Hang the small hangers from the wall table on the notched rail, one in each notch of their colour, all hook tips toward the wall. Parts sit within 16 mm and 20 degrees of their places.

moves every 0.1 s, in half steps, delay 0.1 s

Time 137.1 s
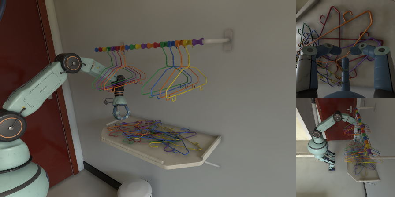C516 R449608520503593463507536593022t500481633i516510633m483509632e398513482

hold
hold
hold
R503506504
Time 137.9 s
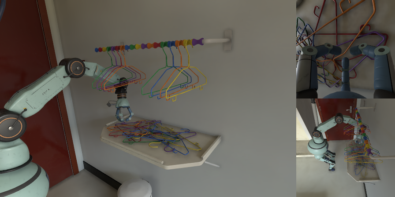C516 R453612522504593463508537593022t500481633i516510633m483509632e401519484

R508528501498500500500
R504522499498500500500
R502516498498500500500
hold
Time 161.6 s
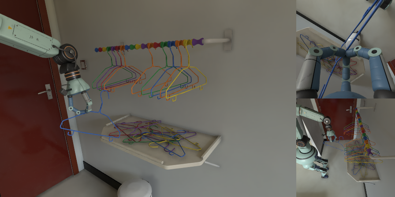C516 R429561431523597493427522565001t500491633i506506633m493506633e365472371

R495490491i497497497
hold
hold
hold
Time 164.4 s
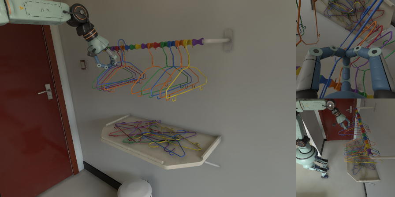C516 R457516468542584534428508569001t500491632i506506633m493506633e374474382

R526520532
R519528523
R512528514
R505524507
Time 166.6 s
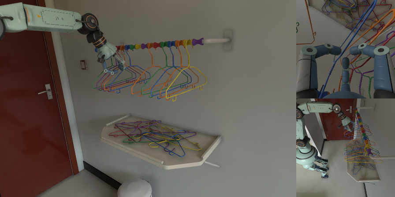C516 R463523476543584534428508569022t500481632i516510633m483510633e380477389

R459460456504524501500
R455472442508538499500
R451488431512550498500
R452498425517554496500
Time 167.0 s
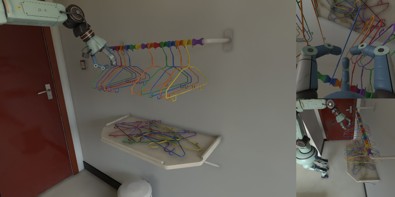C516 R454516465550582529445504583022t500482633i516510633m483510633e372474380

R452502419519554494500
R456506419521552493500
R460508420523552493500
R469512427521546493500
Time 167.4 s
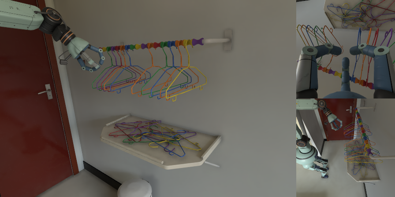C516 R444517447564575519482491598022t500482633i516510633m483510633e361471363

R480514441519540492500
R489514460515530494500
R495512475511522495500
R498508488
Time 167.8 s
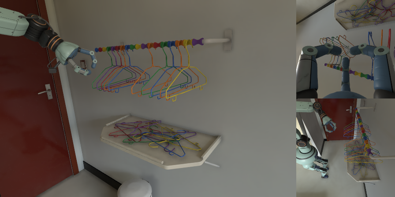C516 R440519435571569511507478597022t500482633i516510633m483510633e357472352

hold
R500500502500500500500
hold
hold
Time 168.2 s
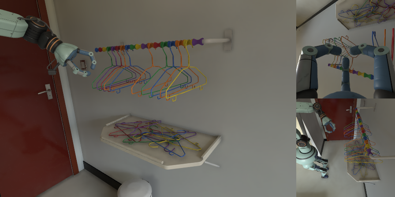C516 R440520434572569509510477597022t500482633i516510633m483510633e357472351

hold
hold
B501501500
B502505500
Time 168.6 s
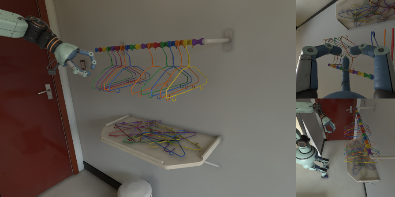C516 R440520434572569509509477597022t500482633i516510633m483510633e357472351

B503511500
B504516500
B506521500
B508525501
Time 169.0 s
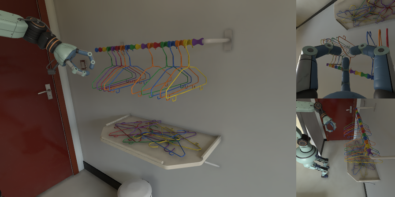C516 R437520439572569510509477597022t500482633i516510633m483510633e354472354

R500500502 B509529501
B509532500
B510534500
B511535501
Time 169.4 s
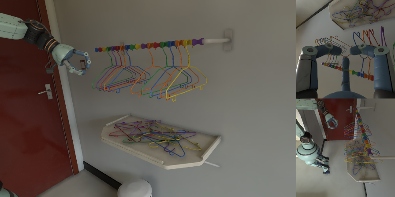C516 R429520450572569510509477597022t500482633i516510633m483510633e347472365

B511536501
B510536500
B510534500
B510533501
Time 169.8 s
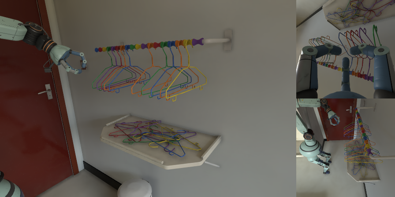C516 R419520464572569510509477597022t500482633i516510633m483510633e337472378

B509530501
B508526500
B507522500
B505518500
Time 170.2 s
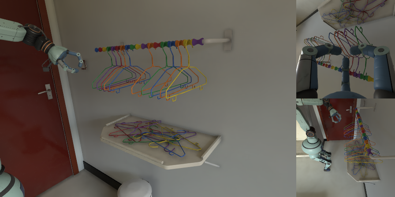C516 R412520475572569510509477597022t500482633i516510633m483510633e329472390

B504513500
B502507500
hold
hold
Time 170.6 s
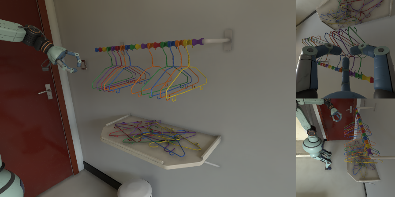C516 R409520479572569510509477597022t500482633i516510633m483510633e326472395

hold
hold
hold
R500504500
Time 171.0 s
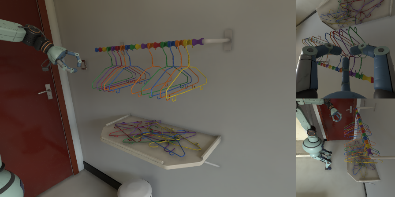C516 R409520479572569510509477597022t500482633i516510633m483510633e326472395

R500512500e500512500
R500522500e500524500
R498532498e500534500
R498538498e500538500
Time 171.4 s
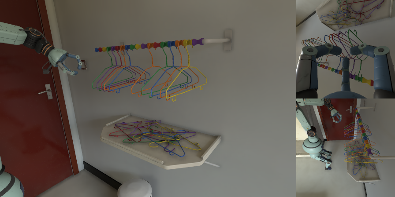C516 R409524479572569510509477597022t500482633i516510633m483510633e326475395

R500546500e502540500
R502552502e502540502
R502546500e502538502
R500540500e502538500
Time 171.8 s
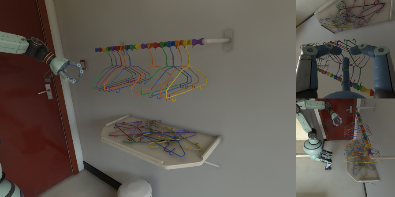C516 R409534479572569510509477597022t500482633i516510633m483510633e326483395

R500540500e502538500
R500542500e502538500
R500540500e502540500
R500540502e504540501
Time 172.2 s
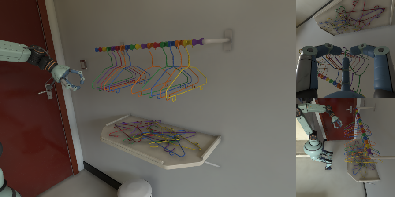C516 R409543479572569510509477597022t500482633i516510633m483510633e327491395

R502540500e504540501
R502542500e504542501
R500540500e504544501
R500540500e504544501
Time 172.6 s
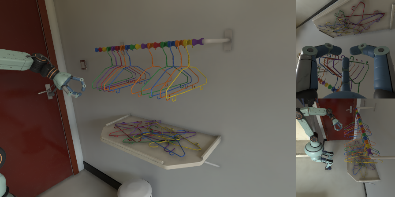C516 R409552479572569510509477597022t500482633i516510633m483510633e327501395

R500542500e504546501
R500540502e506546499
R500538500e506546499
R500540500e506546499
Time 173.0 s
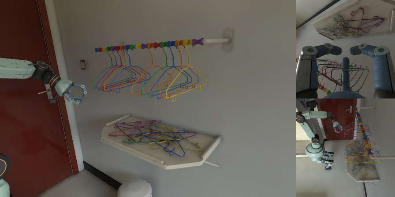C516 R409561479572569510509477597022t500482633i516510633m483510633e328510395

R500540500e506546499
R500538500e506546497
R500538498e504546497
R500536498e504544497
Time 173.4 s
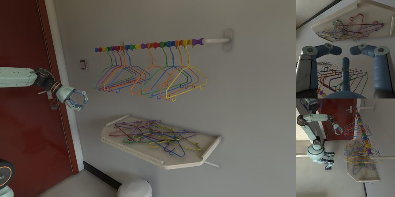C516 R409570479572569510509477597022t500482633i516510633m483510633e329521394

R498528500e504540497
R498520500e504532497
R500512498e502516498
hold
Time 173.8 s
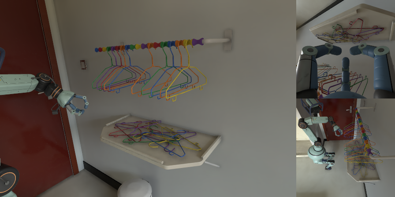C516 R409576479572569510509477597022t500482633i516510633m483510633e330529393

R500502500
hold
hold
R510508513499504504500
R523518527499508508500
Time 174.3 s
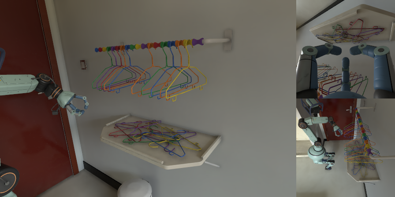C516 R409576479572569510509477597022t500482633i516510633m483510633e330530393

R540528548498514514500
R553536559500518518500
R565546573499520520500
R572550578499520522500
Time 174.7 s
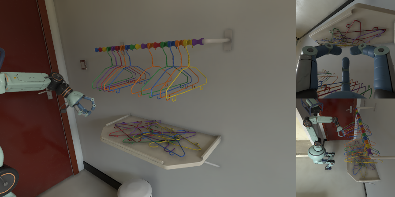C516 R417582488565576502521479596022t500482633i516510633m483510633e336528410

R576554577495520524500
R581558573493522523500
R580562569493522523500
R576562563493520521500
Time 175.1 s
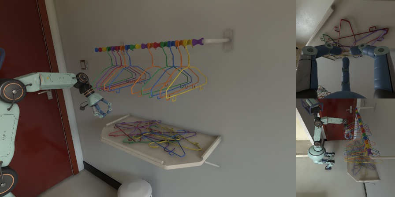C516 R433593504550586490540488591022t500482633i516510633m483510633e353535440

R566556551493518519500
R555552540496516518500
R541544526500510512500
R526532516501506508500
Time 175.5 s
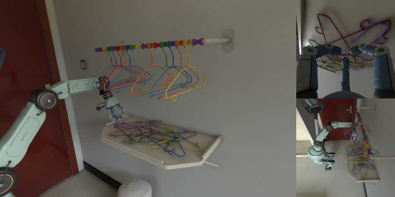C516 R447606515532592479553501585022t500482633i516510633m483510633e372554462

R511516508
hold
R500498500502500500500
R500500500
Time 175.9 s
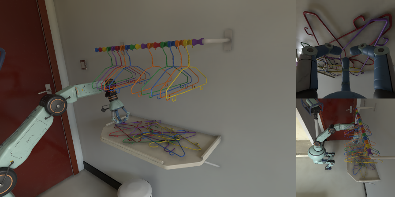C516 R450611517528593478556502583022t500482633i516510633m483510633e376560465

hold
R500500500
R506504499502502502500
R512510498503502506500
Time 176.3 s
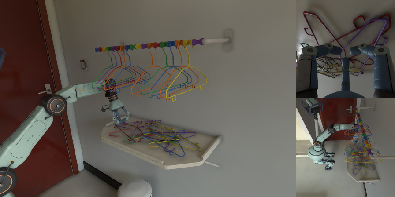C516 R450611517528594479556502583022t500482633i516510633m483510633e376560465

R519518494505504509500
R523526491506506513500
R521530493508506517500
R517532496508504519500
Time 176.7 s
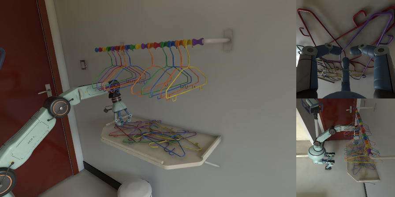C516 R454614516521596482558503581022t500482633i516510633m483510633e381564466

R510522497509504521500
R504510497509504521500
R503504496508502515500
R500504498507500511500
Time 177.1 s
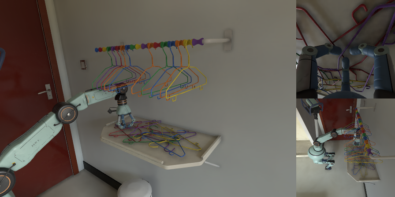C516 R456619516505599487560507580022t500482633i516510633m483510633e389573466

hold
R500500500502500502500
hold
hold
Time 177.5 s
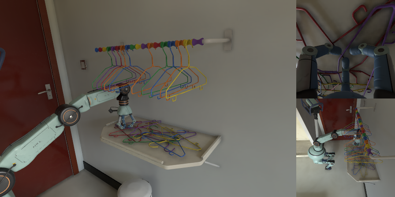C516 R456620516500600491560507580022t500482633i516510633m483510633e391575466

Rt500505500i495497500m504497500
hold
Rt500505500m504497500
Rt500504500i495497499m505498500
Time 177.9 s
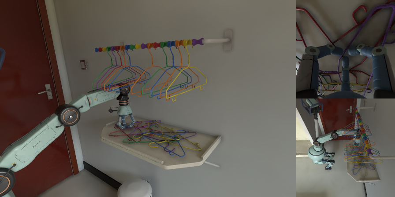C516 R456620516500600491560507580013t500486633i512507633m486507633e391575466

Rt500504500i495497500m505498500
Rt500504500m505498500
Rt500505500i496497500m504497500
Rt500499500i495497499m504497500
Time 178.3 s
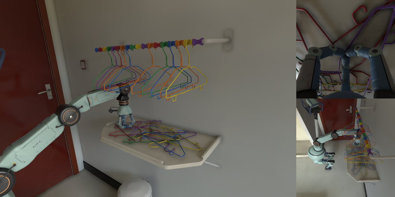C516 R456620515500600491560507580004t500490633i508505633m492505633e391575466

Rt500501499i498498499m503498499
Rt500504497i495496495m505497495
hold
R500498502497500496500t500505497i495496495m505497495
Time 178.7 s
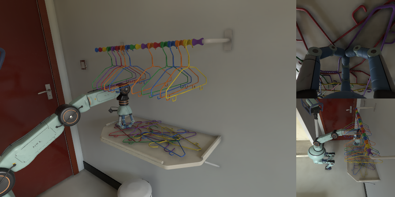C516 R456620515500600491560507580002t500490633i506504633m493505633e391575466

R499496504495498491500t500506497i494496495m506496495
R497492508494498487500
R497484508494498485500t500506496i493495494m507495494
R495478509494498481500t500507496i492494493m508494493
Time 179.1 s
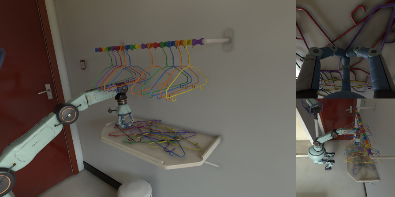C516 R456618516507599487559506580002t500491633i506505633m493505633e389573467

R494472511495496477500
R490458513494494473500t500508495i490493492m509493492
R482446512494494469500
R461432505494492469500i490492491m510492491
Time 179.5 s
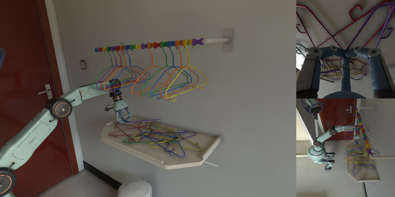C516 R455611519525595483557499582001t500491633i506505633m493506633e382565467

R440424496492490471500t500509494i489492490m511492490
R424432480489488478500
R412444464487488488500i488491489m512491489
R408456451488488496500t500510493i487491488m513491488
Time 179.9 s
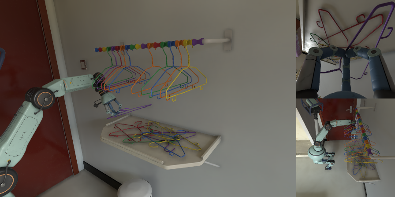C516 R441596516544587480550495587001t500491632i506505633m493506633e366549459

R408464447488486500500
R408468447487486504500t500511492i486490487m514490487
R404470445485486508500
R404472445484488512500t500512491i485489485m515489485
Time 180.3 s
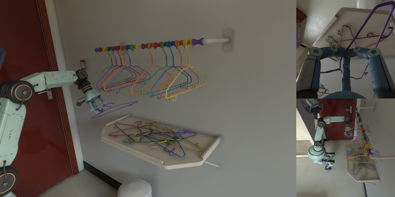C516 R421588505547585477540502592000t500491632i505505633m494506633e353536444

R405474443486486514500
R407476441485486518500t500513490i484489484m516489484
R407478439485486522500
R409480439484482526500t500514489i483488482m517488482
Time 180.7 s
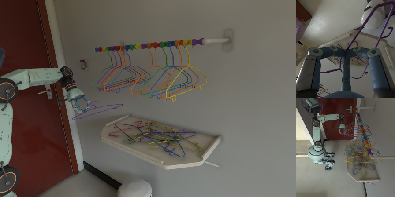C516 R400582492541587473528516595000t500491632i505505633m494506633e345531429

R415484438484480530500
R419488439485480536500t500515489i482487481m518487481
R425492442487480541500
R436496451489478539500t500516487i481487479m519487479
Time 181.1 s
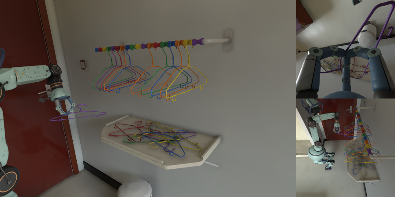C516 R381579478526592469508530595000t500491632i505505633m494506633e342529415

R449496461493480535500
R461496473496484528500t500517487i480486478m520486478
R476496483499488520500
R489500492
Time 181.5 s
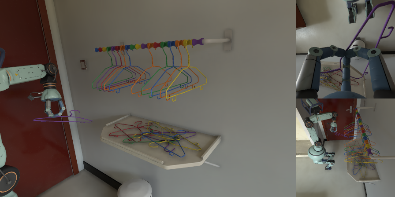C516 R371579470510594468488533594000t500492632i505505633m494506633e340528408

R496500497
R500500500500500502500
hold
hold
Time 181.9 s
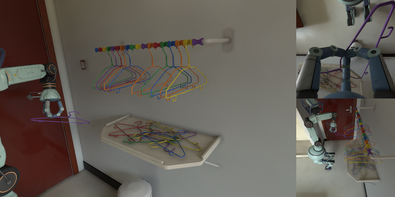C516 R370579469507594468485533593000t500492632i505506633m494506633e339528407

hold
B500499500
B500497500
B500494500
B501492500
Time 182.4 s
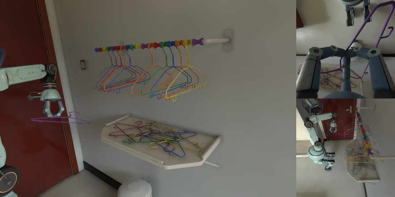C516 R370579469507594468485533593000t500492632i505506633m494506633e339528407

B501490500
B501488500
B501486500
B501484500
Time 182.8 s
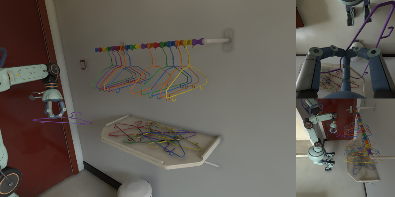C516 R374579466507594468485533593000t500492632i505506633m494506633e343528405

B502483500
B502480500
B502479500
B502477500
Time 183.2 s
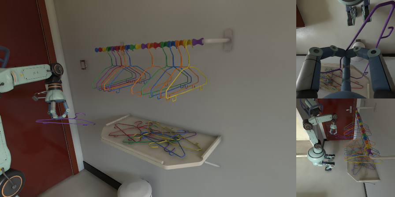C516 R381579462507594468485533593000t500492632i505506633m494506633e349528400

B502475501
B502473501
B503471500
B503470500
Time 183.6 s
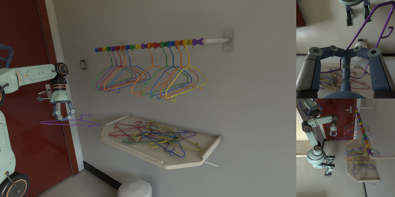C516 R390579455507594468485533593000t500492632i505506633m494506633e359528394

B503468500
B502467500
B503466500
B503465500
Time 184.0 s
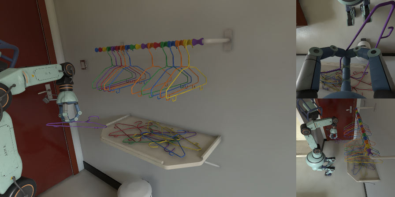C516 R402579448507594468485533593000t500492632i505506633m494506633e370528387

B503464500
B503463500
B503463501
B504462501
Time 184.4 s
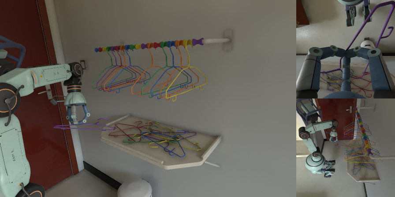C516 R416579439507594468485533593000t500492632i505506633m494506633e384528378

B504461500
B503461500
B503460500
B503460500
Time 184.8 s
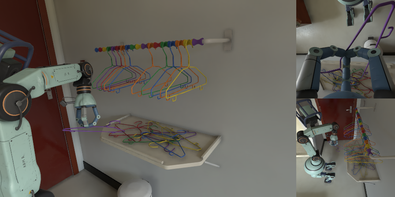C516 R430579430507594468485533593000t500492632i505506633m494506633e398528369

B504460500
B504460500
B503460501
B503461501
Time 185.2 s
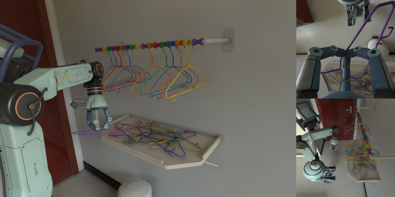C516 R445579420507594468485533593000t500492632i505506633m494506633e413528359

B503461500
B504461500
B504462500
B503463500
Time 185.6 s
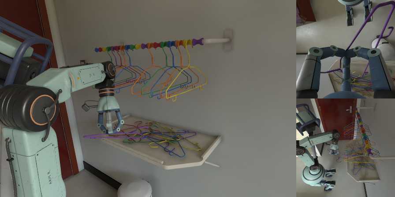C516 R460579410507595468485533593000t500492632i505506633m494506633e428528350

B503464500
B503464500
B503465500
B503466501
